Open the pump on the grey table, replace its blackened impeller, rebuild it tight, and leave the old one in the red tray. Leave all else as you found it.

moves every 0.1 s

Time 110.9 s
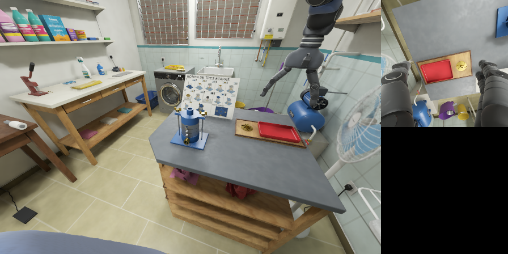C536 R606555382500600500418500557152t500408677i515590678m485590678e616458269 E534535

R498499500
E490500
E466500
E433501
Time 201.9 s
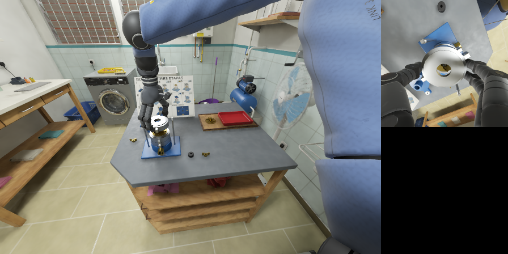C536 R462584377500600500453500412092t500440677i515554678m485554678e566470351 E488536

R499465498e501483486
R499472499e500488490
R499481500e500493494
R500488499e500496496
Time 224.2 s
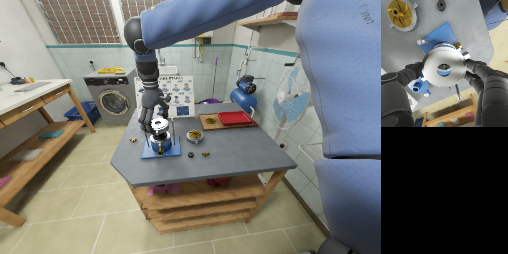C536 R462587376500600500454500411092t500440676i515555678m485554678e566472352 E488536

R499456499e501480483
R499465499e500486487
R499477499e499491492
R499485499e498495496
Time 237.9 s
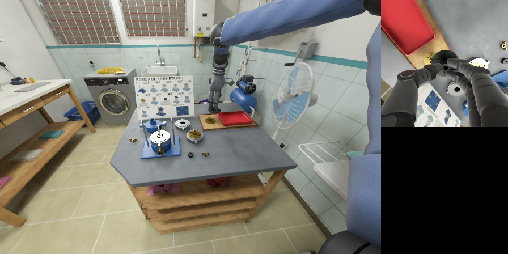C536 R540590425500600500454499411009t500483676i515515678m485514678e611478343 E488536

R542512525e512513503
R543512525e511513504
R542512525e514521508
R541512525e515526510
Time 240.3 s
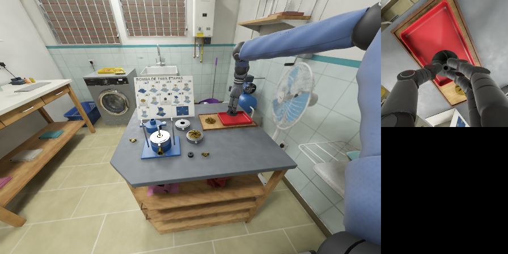C536 R575609446500600500454500411009t500483676i515515678m485514678e623496349 E488536

R508522499e510522506
R505517499e505514505
R502512499e502510504
R500509498
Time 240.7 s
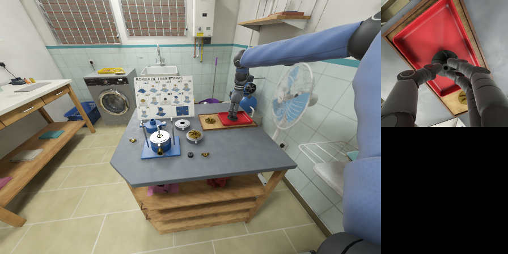C536 R577617446500600500454500411009t500483676i515515678m485514678e626502350 E488536

R500506498
R500504499
hold
hold
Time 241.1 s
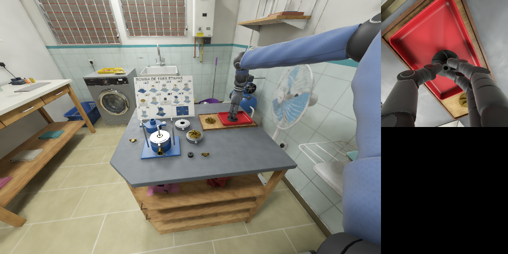C536 R577619446500600500454500411008t500483676i515515678m485514678e626503351 E488536

Rt500507498i500496499m500496499
R499497499t500502499i500498499m500499499
R499496499t500499500i500501500m500501500
R499495499t500498500i500502500m500502500
R500491498t500497500i500503500m500503500
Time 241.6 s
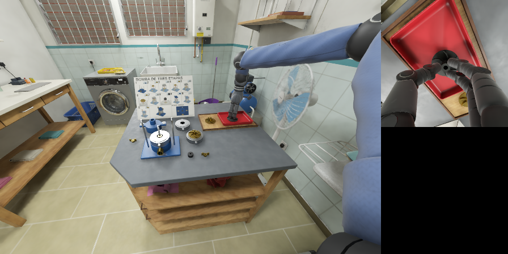C536 R577618446500600500454500411013t500481676i515517678m485516678e626503351 E488536

R498486498t500496500i500504500m500504500
R488482497t500493500i500508500m500509500
R476482496t500494500
R464487494e482494508
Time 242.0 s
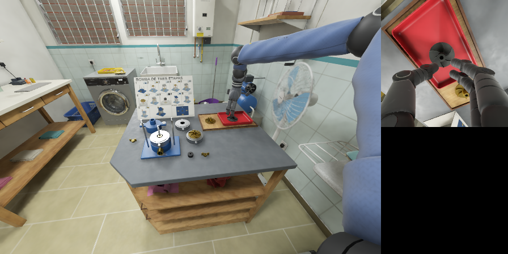C536 R570612445500600500453500411027t500474676i515524678m485524678e624500350 E488536

R456492493t500498500e479495510
R452494492i500501500e477497512
R453495492i500501500e477499512
R455496492e477499511
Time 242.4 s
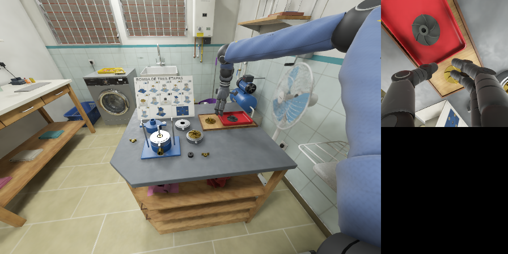C536 R551610442501600500453501411029t500473676i515525678m485525678e615498354 E488536

R457495493e478500510
R464496494e481501509
R472499495e486503508
R484503497e492505506
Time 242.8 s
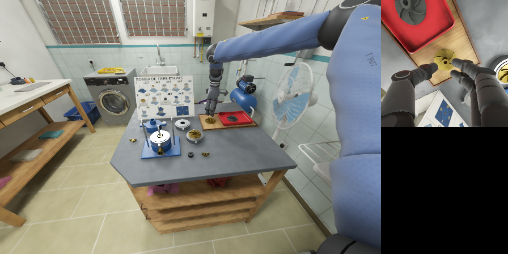C536 R537610440501600500453501411030t500473676i515526678m485525678e606496358 E488536

R494505498e497506505
R499503498e500505503
hold
hold
R499498499
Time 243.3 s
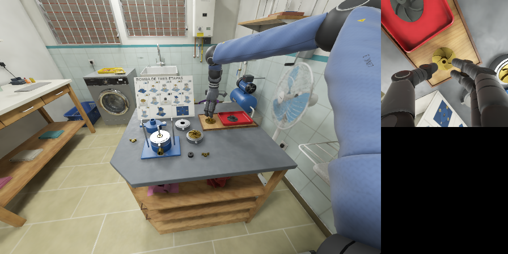C536 R536611440500600500454500411030t500473676i515526678m485525678e606497358 E488536

R499499499
R501504500
R503510501
R503515500
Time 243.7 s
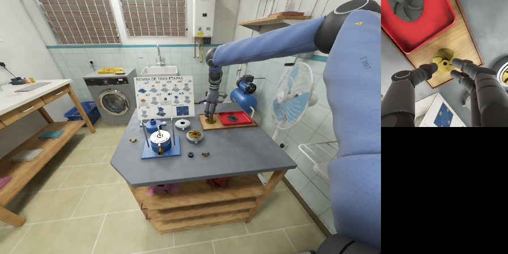C536 R537615440500600500454500411030t500473676i515526678m485525678e606499359 E488536

R500517499
R499514499
R499508499
R499503499
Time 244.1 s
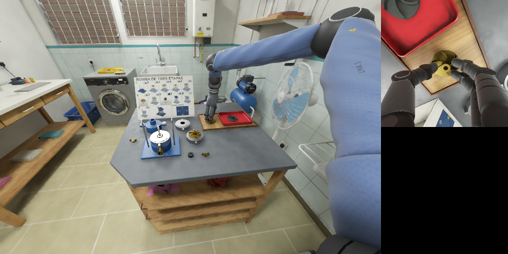C536 R537620440500600500454500411029t500473676i515525678m485525678e607502361 E488536

hold
Rm500501500
hold
Rt500504500i500497500m500497500
R499499498i500496500m500496500
Rt500505500
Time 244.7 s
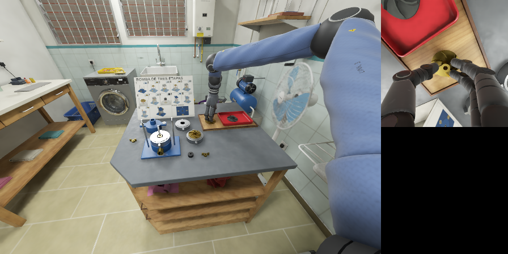C536 R537620440500600500454500411024t500476676i515523678m485522678e607502361 E488536

Rt500505500i500496500m500496500
Ri500496500m500496500
Rt500504500i500496500m500496500
Rt500504500i500496500m500496500
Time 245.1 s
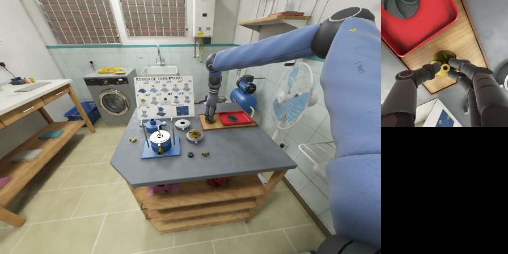C536 R537620440501600500454500411015t500480676i515519678m485518678e607502361 E488536

Rt500505500i500496500m500496500
Rt500499500i500496500m500496500
Rt500499500i500496500m500496500
Rt500503499i500499500m500499500
Rt500508498i500498499m500498499
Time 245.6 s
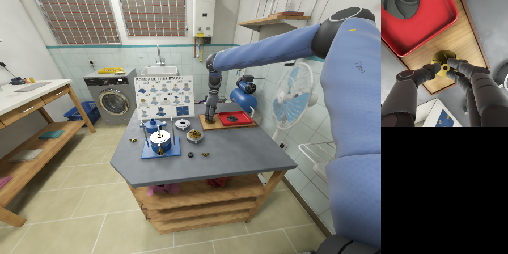C536 R537620440500600500454500411012t500481677i515515678m485515678e607502361 E488536

R500499500500500501500t500511496i500496498m500495498
Rt500511496i500494497m500494497
Rm500492497
R499499498i500494498
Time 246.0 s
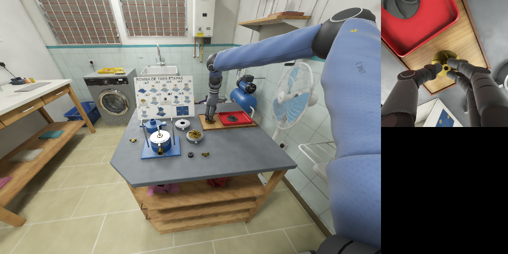C536 R537620440500600500454500411009t500484676i515515677m485515678e607503361 E488536

hold
hold
hold
R499494499
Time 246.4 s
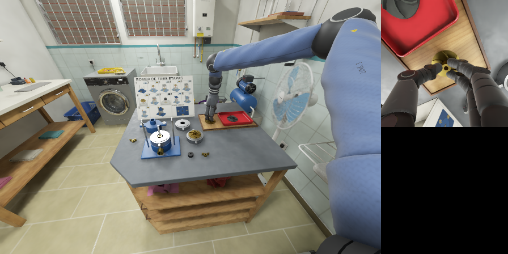C536 R537620440500600500454500411009t500484676i515515677m485515678e607503360 E488536

R499487498
R496476496e495488496
R491468492
R479466483
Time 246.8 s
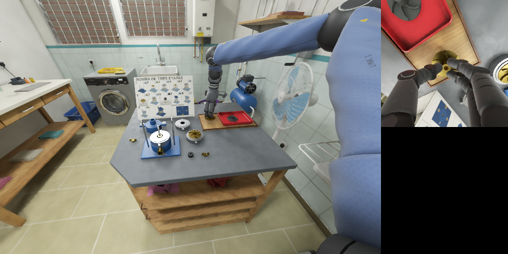C536 R534610438499600500454500411009t500484676i515515678m485515678e607497358 E488536

R469470474
R464473470
R464473469
R464473469e485484497
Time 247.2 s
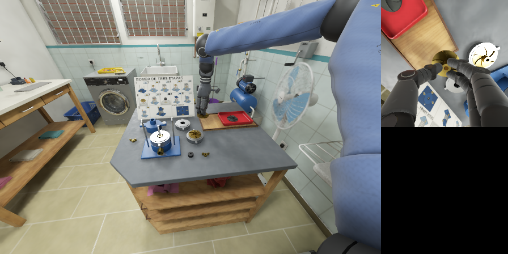C536 R519599425500600501454501411009t500484676i515515678m485515678e603491356 E488536

R464474469
R463473469e481483496
R464474469e476474491
R464473469e476473489
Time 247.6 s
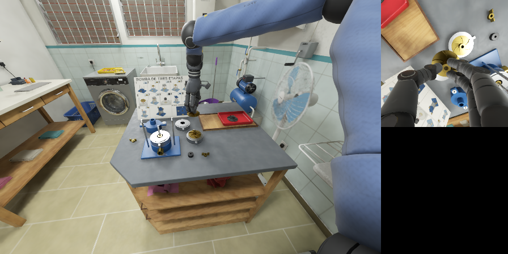C536 R504588413500600501454501411009t500484676i515515678m485515678e595481352 E488536

R464472469e479480493
R464473470e480486496
R464474470e478485494
R463476469e473476487
